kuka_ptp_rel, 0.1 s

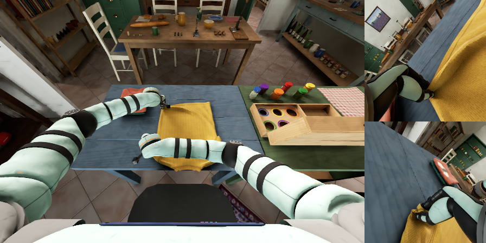R joints 51 0 -72 87 37 -90 88, 374 174 814, 0 0 -100, 87 50 0, 0, tips 12 29 105, 18 41 105, 4 44 106. L joints 65 32 -70 65 55 -56 68, 633 125 814, 1 0 -100, -99 14 -1, 0, tips 13 -30 105, 18 -42 105, 4 -42 105. Torso joints 277. Base. Head 0 50. Camera 124 10 1394, 57 -1 -82, 0 -100 1

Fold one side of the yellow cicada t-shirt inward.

R: GRIP(0.5)
R: SET_thumb({thumb_x -0.1, thumb_y 1.3, thumb_z -0.2})
L: SET_index({index_x 0.3, index_y 0.2, index_z 1.0})
